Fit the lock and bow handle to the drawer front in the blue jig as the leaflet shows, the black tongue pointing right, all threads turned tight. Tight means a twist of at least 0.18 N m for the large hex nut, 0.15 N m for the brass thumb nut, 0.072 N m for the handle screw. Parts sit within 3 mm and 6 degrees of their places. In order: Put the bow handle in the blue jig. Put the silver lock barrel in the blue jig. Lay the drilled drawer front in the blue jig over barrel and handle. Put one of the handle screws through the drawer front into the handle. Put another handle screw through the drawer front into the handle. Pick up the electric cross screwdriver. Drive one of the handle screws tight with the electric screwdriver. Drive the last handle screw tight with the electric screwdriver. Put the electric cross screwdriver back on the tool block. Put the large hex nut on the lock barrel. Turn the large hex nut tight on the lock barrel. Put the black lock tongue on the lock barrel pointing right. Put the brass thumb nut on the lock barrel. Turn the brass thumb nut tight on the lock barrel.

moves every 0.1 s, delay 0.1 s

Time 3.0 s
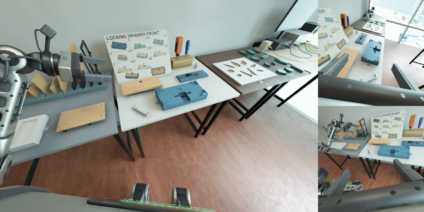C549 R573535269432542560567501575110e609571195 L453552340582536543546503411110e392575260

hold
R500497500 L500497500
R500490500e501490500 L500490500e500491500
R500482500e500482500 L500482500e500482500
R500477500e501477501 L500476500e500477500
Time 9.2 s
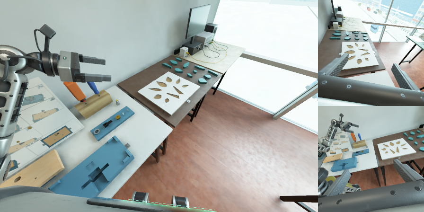C549 R573535270432542560567501575110e609571195 L453552340582536543546503411110e392575260

R500500501 B500500573
B500500577
B500500580
B500500583
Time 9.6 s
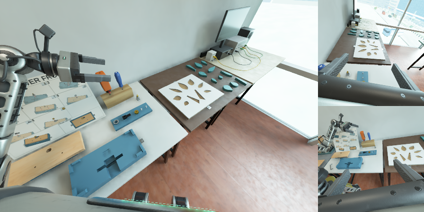C549 R573535270432542560567501575110e609571195 L452552340582536543546503411110e392575259

B500500583
B500500583
B500500581
B500500579
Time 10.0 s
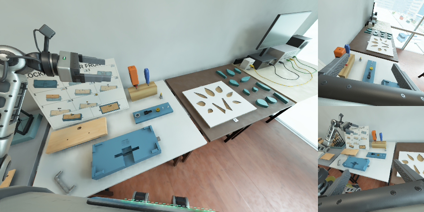C549 R573535270432542560566501575110e609571195 L452552340582536543546503411110e392575259

B500500575
B500500571
B500500565
B500500559
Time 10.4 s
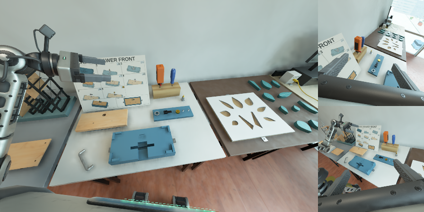C549 R573535270432542560566501575110e609571195 L452552340582536543546503411110e392575259

B500500551
B500500544
R500500499 B500500535
L501500501 B500500527
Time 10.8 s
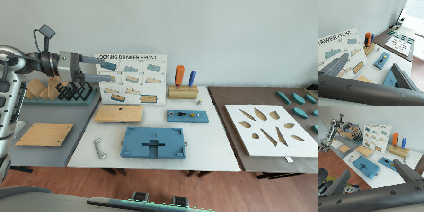C549 R573535270432542560567501575110e609571195 L453552340582536543546503411110e392575259

B500500517
R501500500 B500500508
L501500500
hold
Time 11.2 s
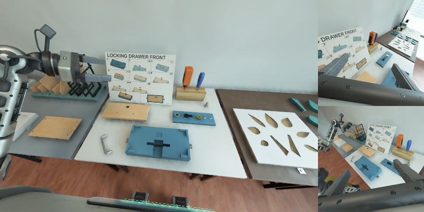C549 R573535270432542560567501575110e609571195 L453552340582536543546503411110e392575260

hold
hold
R508505519501500508500 L494519491503508510500
R516510538502499515500 L487538482505517521500
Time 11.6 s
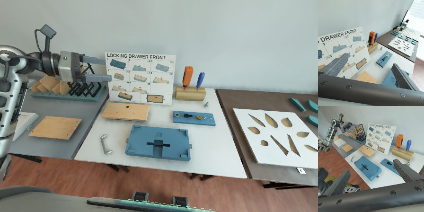C549 R573535270432542560567501575110e609571195 L453552340582536543546503411110e392575260

R517515548502499518500 L484547479506521525500
R512517548501500518500 L483546479506521525460
R503519545499500518500e505503512 L482546478505522524460
R496521542498501517500 L482545478504524522462
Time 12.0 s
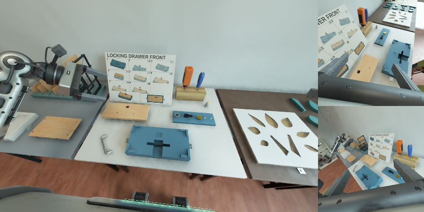C549 R579540287423523560563515576110e609573199 L447570332576560526516521404102e387571256

R489523541496502517500 L482545479503526521500
R484524540495502517500 L482544478502527520500
R482525540495501517500 L481544478502527519500
R481527539495501515460 L481544479501528517500e500499502
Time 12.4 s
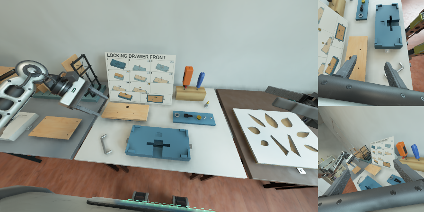C549 R575550305420506560558535574110e611575206 L439589322559581503472524407070e384566255

R480530540492500507460 L481543479498529516500e502501505
R480534540489498497469 L481542478496529514500e503502506
R481536540488497491500 L480541479496530513500e503501506
R483537538487497488500 L482538481496528512500e500496507
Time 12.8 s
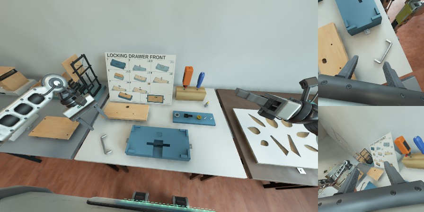C549 R565565323418507557553549569065e614576224 L430610312532592479428509431064e385566257

R488539535487497485500 L488524488498518508500e499494506
R494542533489498481500
R500546530491500475500e500491537
R506549528494502469500e498492533
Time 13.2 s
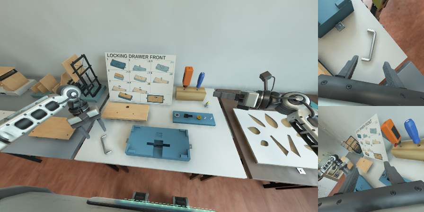C549 R560582338421535551562547563065e616571242 L426619307518594471414500448064e384565259

R513548526495502466500
R519546525494503467500
R525542526489506470500
R529537528484511474500
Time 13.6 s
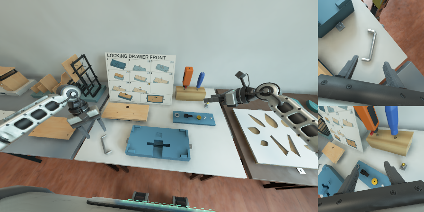C549 R565600348445568548578522559065e614569252 L426619307518594471415500448064e384565259

R532532529482514475500
R531526526482514477500
R520514516489509486500
R508504505496503495500
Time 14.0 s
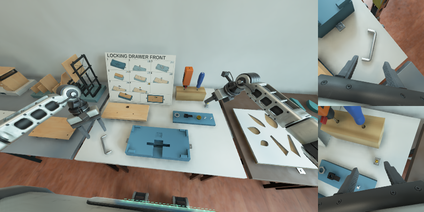C549 R578614359481592534591503541065e605566270 L426619307518594471415500448064e384565259

hold
hold
R499501500
hold
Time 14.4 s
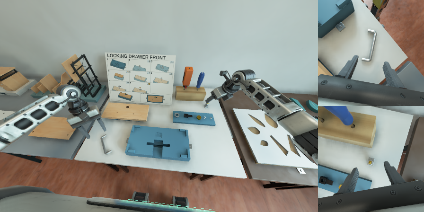C549 R580615361487594532592500539065e603565273 L426619308518594471415500448064e384565259

hold
R499501500
hold
hold
hold
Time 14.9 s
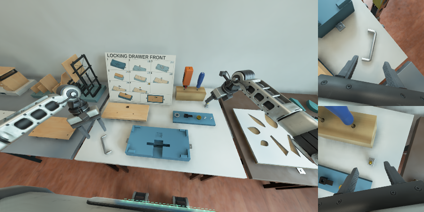C549 R580616361486594532592500539065e603565273 L426619308518594471415500448064e384565259

R499507501500514500480 L503510497500500500468
R497514502500527499500 L506519494
R495517502500530499500 L507523492
R497515503500527500500 L506521493500499501500
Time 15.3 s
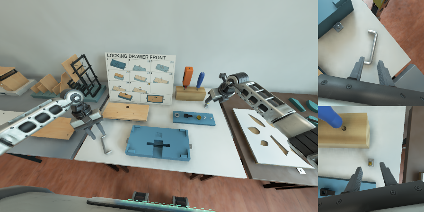C549 R579620361495594534599500515045e601567273 L428624306518594471415500448032e385567258

R499516503500517500500 L505516494
R499516504 L503511497
R500516505 L501508498
R500514505 L501507498
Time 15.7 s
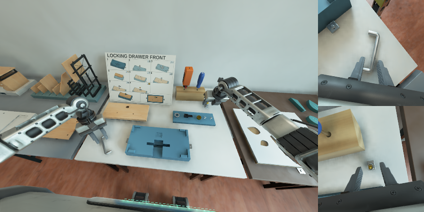C549 R578626363502594534600500495045e597570275 L429630304518594471415500447032e386569257

R501508504500500500500
L500501499
hold
hold
hold
